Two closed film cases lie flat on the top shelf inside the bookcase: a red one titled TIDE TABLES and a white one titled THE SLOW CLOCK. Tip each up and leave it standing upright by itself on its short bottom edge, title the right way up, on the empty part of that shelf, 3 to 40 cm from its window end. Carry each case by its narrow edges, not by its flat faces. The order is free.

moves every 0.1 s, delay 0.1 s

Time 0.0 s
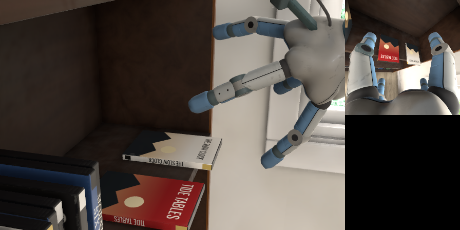C520 R525543385438555556571510570160t500407658i593500658m500593658r407500658e590473390

hold
R500502500
R500508500e500508500
R500516500e500517500
R500523500e500522500
R500526500e500522498
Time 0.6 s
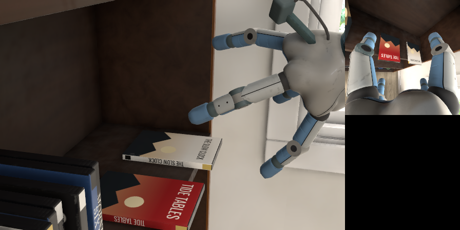C520 R525549385438555556571510570160t500407658i593500658m500593658r407500658e590478390

R500524500e500521499
R500522500e500521500
R500520500e500521501
R500521500e500521500
R500520500e500521501
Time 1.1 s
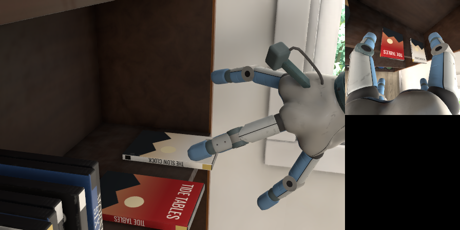C520 R524561385437555556571510570160t500407658i593500658m500593658r407500658e590490389

R500520500e500521501
R501516500e500521502
R501510500e500515502
R500503500
hold
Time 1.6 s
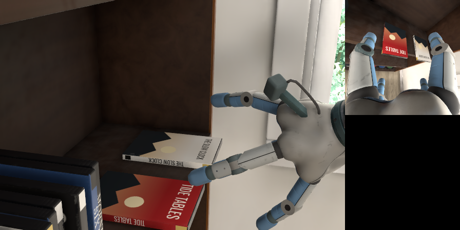C520 R525568385437555556571510570160t500407658i593500658m500593658r407500658e590498390

hold
hold
R500501503
R501502515501498500500
R501503530501496501500e517499527
R502505545502494501500e530498539
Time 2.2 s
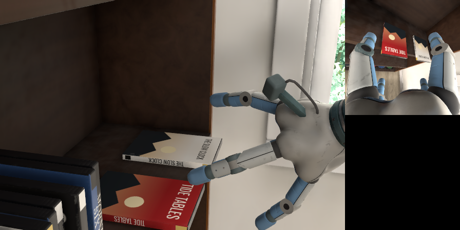C520 R524568389436554555570509571160t500407658i593500658m500593658r407500658e592497395

R504506554502492501500e539498543
R505508557502491501500e544498542
R506510557502491501500e551499531
R509512554502491501500e557500515
R514514550502491502500e556501501
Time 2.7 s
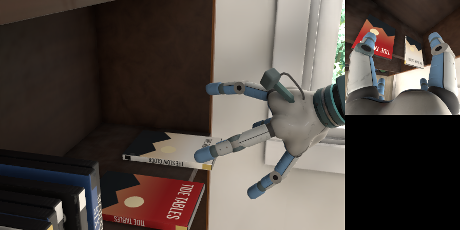C520 R526572417428551548559507580160t500407658i593500658m500593658r407500658e616497412

R518517546502491502500e548502493
R520521543503490502500e537502490
R521523537503488502500e526502491
R520523531503486502500e515503498
R512521525504485503500e500504513
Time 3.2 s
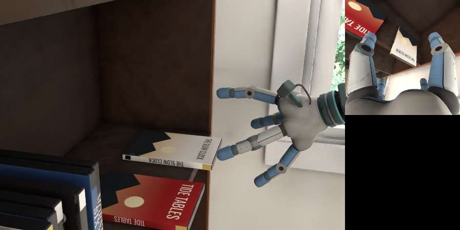C520 R535583438419546537543504590160t500407658i593500658m500593658r407500658e632498408

R500518522504485504500e484507529
R490512517503489503500
R486504512
R488502504501498501500
Re496505502
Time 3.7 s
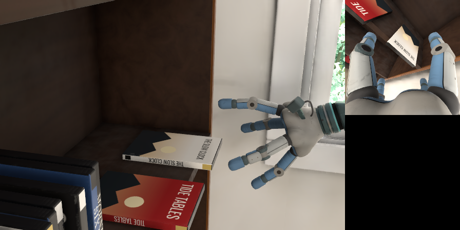C520 R533589447412541524527500596160t500407658i593500658m500593658r407500658e625501418

hold
R500500500
hold
R498501501t500505500i495500500m500495500r505500500
R490505503
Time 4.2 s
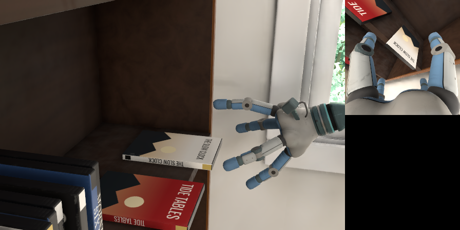C520 R532590447412541524526500596160t500407658i593500658m500593658r407500658e624502418

R481510506t500505500e483511506
R475513507t500503501i495500502m500495502r505500502
R477512506t500510503i485500504m500485504r515500504
R481510505t500503500i495500501m500495501r505500501
R488507504t500507501i490500502m500490502r510500502
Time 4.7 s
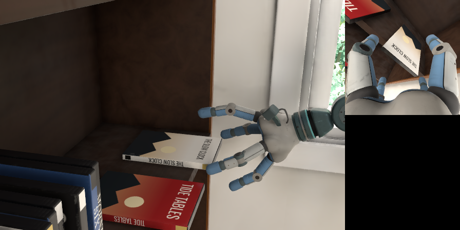C520 R522595450412541524526500597146t500417659i581500660m500582660r419500660e614507422

R495503502500500500500t500508501i487500502m500487502r513500502
Rt500495498i508500497m500508497r492500497
hold
Rt500489497m500515495
Rt500498499i504500498m500505498r496500498
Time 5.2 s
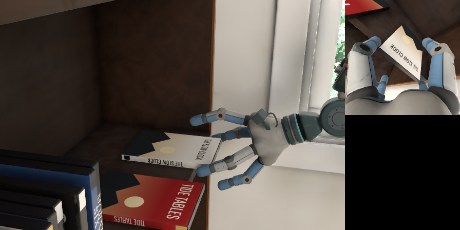C520 R520596450412541524526500597151t500415658i584500659m500584658r416500659e612508423

Rt500513500i490500499m500489499r510500499
Rt500514501i488500500r512500500
Rt500513500i488500500m500487500r512500500
Rt500510500i489500500m500488500r511500500
Rt500502501i497500501m500496502r503500501
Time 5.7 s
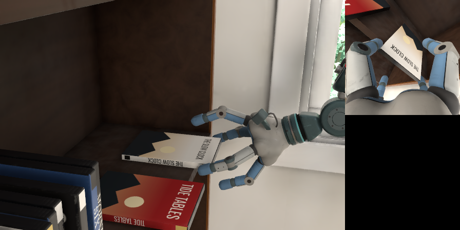C520 R520596450412541524526500597132t500426657i574500658m500576657r426500658e612508423

Rt500502501i498500501m500494502r502500501
hold
Rt500506500i497500500m500491501r504500500
hold
hold
hold
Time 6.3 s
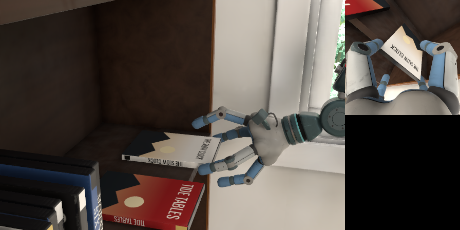C520 R520596450412541524526500597131t500426657i569500658m500576658r432500658e612508423

hold
R500498500
R500492500500500502500
R501485500501500504500
R504475499502500507500
R506466498502500509500
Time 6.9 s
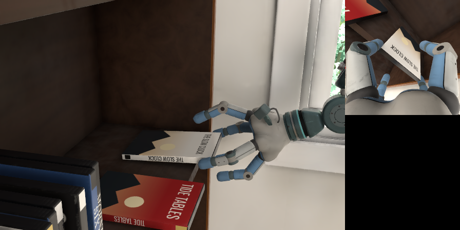C520 R520590450410536524526500597131t500426657i569500658m500576658r432500658e616506421

R509459498503500511500
R510458497503500512500
R508460497503500512500
R504463498503500511500
R498467500
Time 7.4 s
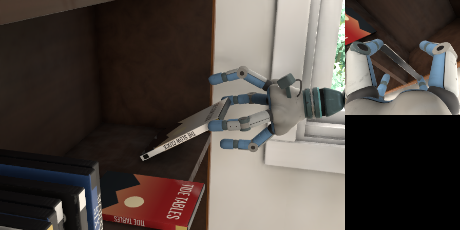C520 R524569449405516526526500596131t500426657i569500658m500576658r432500658e627502417

R493470501500499500500
R485474502498499493500
R480478505496500486500
R475481507495501482500
R473483509495501481500
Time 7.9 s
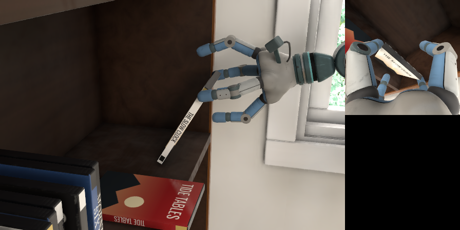C520 R516556451408532524526500597131t500426657i569500658m500576658r432500658e633498413

R471486509495500481500
R471489508495500481500
R473491507495500482500
R475492506496500484500
R480494506497501487500
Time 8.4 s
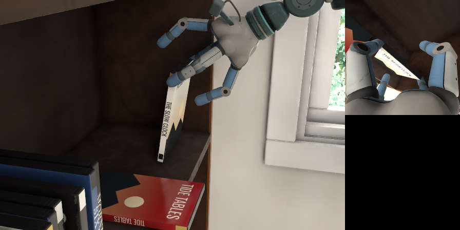C520 R502551455423561520526500597131t500426657i569500658m500576658r432500658e619499418

R486496504498501491500
R493498502499500495500
hold
hold
hold
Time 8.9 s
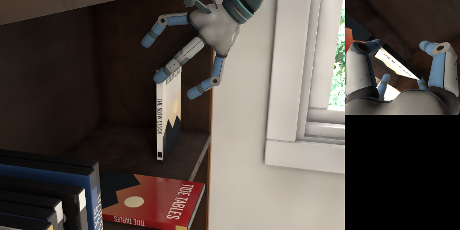C520 R498550456429568519526500597131t500426657i569500658m500576658r432500658e613500420

R500501500500500499500
R500502500
R500504500500500498500
R500505500499500498500
R500504500
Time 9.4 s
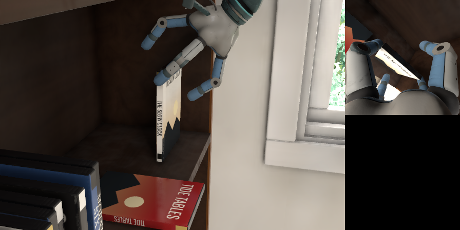C520 R498552456431570519526500597131t500426657i569500658m500576658r432500658e612500421

R500503500
R500502500
hold
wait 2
R501502500t500503500m500496500
Rt500501500m500501500
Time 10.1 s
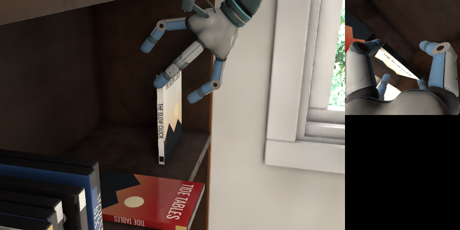C520 R498553456431570519526500597131t500426657i569500658m500576658r432500658e612500421

R501502500t500498500i502500500m500502500r498500500
Rt500496500i505500500m500504500r495500500
Rt500489500i513500500m500510500r486500500
R501499500t500488500i517500500m500511500r482500500
R508498498501500501500i514500499m500507500r485500499
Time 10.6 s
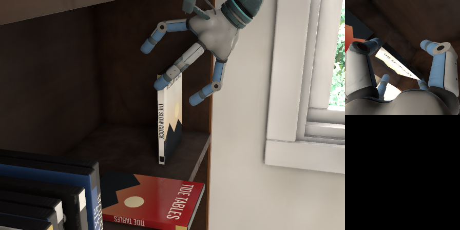C520 R499554456431570518526500597146t500418657i576500658m500583657r425500658e612500421

R517498496501500502500t500497500
R527498493501500503500
R533500489501500504500
R535503481
R535507474
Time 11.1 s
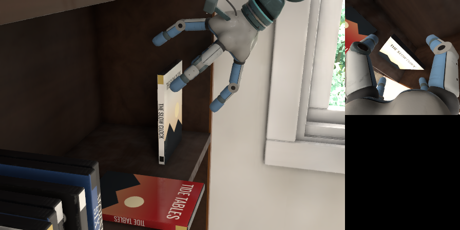C520 R511553452428566520526500596156t500412657i587500658m500588657r413500658e627498415

R531512469
R526514466
R520516464499500499500e520498490
R514517463
R509517462
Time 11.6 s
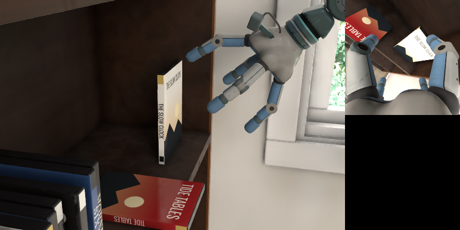C520 R524560435428566520527500596156t500412657i587500657m500588657r413500657e640497410

R503518462500499498500
R500520461e491500507
R499523461499500499500e483500511
R498527460e476500507
R498530458500500499500e469500500
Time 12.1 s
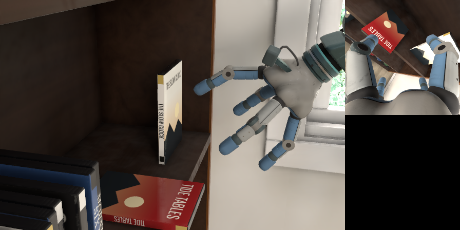C520 R526570415429568519526500597156t500412657i587500657m500588657r413500657e635497413

R498533458e463501493
R496535462500500500500e457502489
R491531473500500501500e459504485
R486524484
R485515495
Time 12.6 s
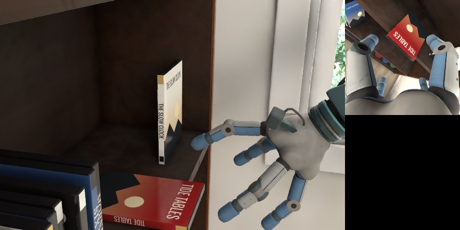C520 R523587396429567519526500597156t500412657i587500657m500588657r413500657e615498407

R487507500
R493502502
R498500501
hold
hold
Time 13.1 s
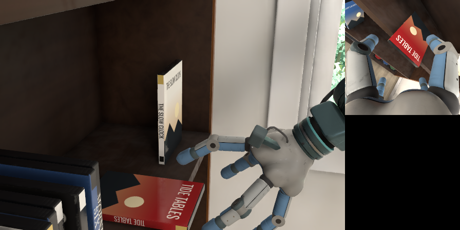C520 R518590396429567519526500597156t500412657i587500657m500588657r413500657e612499405

R490504503
R480509505
R475512507
R476511507
R481508505
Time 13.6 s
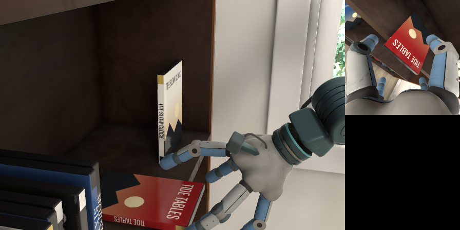C520 R509594399429568519526500597156t500412657i587500657m500588657r413500657e603501403

R487506503
R494503502
hold
hold
hold
Rt500513500i488500500m500488500r512500500
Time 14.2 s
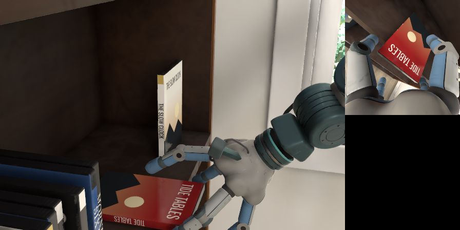C520 R506596399429567519526500597156t500412657i587500657m500588657r413500657e600502402

hold
Rt500512500i488500500m500488500r512500500
Rt500511500i489500500m500489500r511500500
Rt500502500i499500500m500499500r501500500
Rt500504501i497500501m500494501r503500501
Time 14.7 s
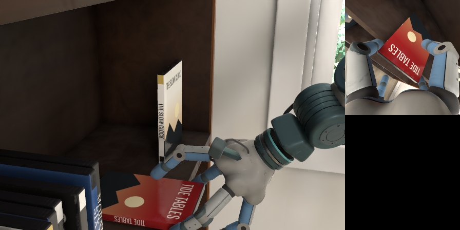C520 R506596400429567519526500597132t500427657i571500658m500577657r428500658e600502402

R501496500501500502500
R501489500501500504500t500506500i495500500m500490501r505500500
R503480500502500507500t500506500m500491501
R505470501503500510500
R509464502504500513500
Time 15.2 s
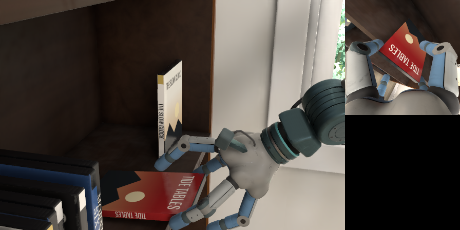C520 R507588400423560521526500597131t500426657i568500658m500576657r432500658e605500403

R512460503504500515500
R512461504504500515500
R509463505504500515500e514496505
R503467505504500515500e502497505
R496470504504500513500e496499502
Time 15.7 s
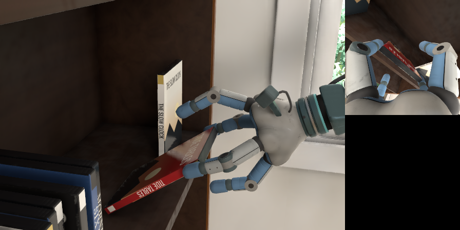C520 R511567402410536524525500597131t500426657i568500658m500576657r432500658e614498406

R490474504503501509500e496500503
R484478506501501502500e498498508
R478483507498501495500e501497514
R474484507497500489500
R472486507496500485500
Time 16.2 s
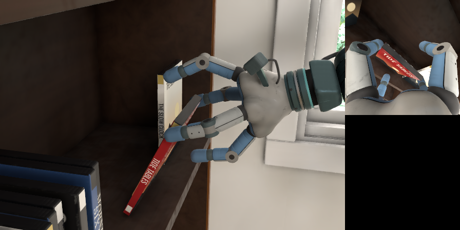C520 R502557405410537525527500596131t500426657i568500658m500576657r432500658e613497411

R471487507495499483500
R472488507495499482500
R474489507495500483500
R478492505496500486500
R483495504497500490500
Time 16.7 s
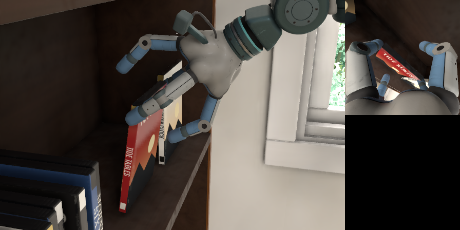C520 R488552408426564520526500596131t500426657i568500658m500576657r432500658e605497411

R490497503498500494500
R496498502
hold
hold
hold
